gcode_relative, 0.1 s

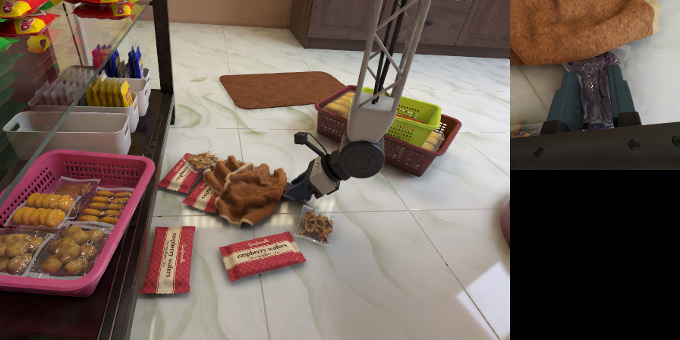R 722 -273 24, 56 -26 -79, -42 -91 0, 27. Camera 942 322 532, -14 -79 -60, -99 12 8

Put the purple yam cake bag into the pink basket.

G91 G1 X-7.7 Y3.4 Z7.2 A0.0 B0.0 C0.0 S26.1
